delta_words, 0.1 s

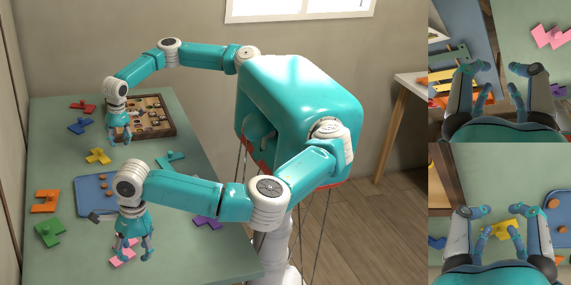R -296 923 1381, 1 100 0, -47 0 -88, 44, tips 0 -28 123, 29 0 123, 0 29 123, -29 0 123. L -141 815 749, 0 100 -1, -78 1 63, 45, tips 0 29 123, 29 0 123, 0 -29 123, -29 0 123. Base. Camera 993, 3 55 83, 100 -6 0

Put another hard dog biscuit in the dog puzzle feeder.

R left 5 up 1 near 65 tipaway 0 close 1t500500500i500500500m500500500r499500500 L right 0 close 1t500499500i499500500m500500500r500500500 B500500500
